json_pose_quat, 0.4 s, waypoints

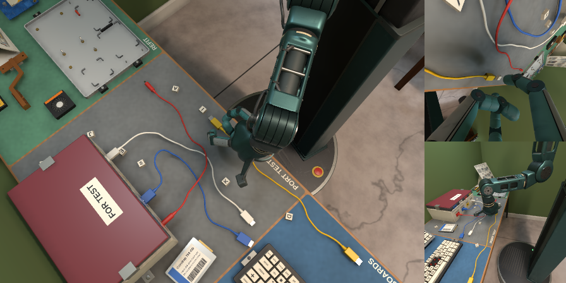R 290 44 858, 23 -68 -70, 22 -66 72, 37, tips 0 29 107, 22 13 153, -22 13 152. Base. Camera 444 300 1594, -15 -31 -94, -87 50 -3
{"arm": {"position": [0.290, 0.044, 0.858], "rotation": [0.385, 0.909, 0.148, 0.062], "gripper": 0.037, "thumb": [0.000, 0.029, 0.107], "index": [0.022, 0.013, 0.153], "middle": [-0.022, 0.013, 0.152]}, "base": [0.000, 0.000, 0.000]}

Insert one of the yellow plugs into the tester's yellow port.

{"arm": {"position": [0.276, 0.036, 0.845], "rotation": [0.398, 0.911, 0.097, 0.042], "index": [0.023, 0.013, 0.153]}}
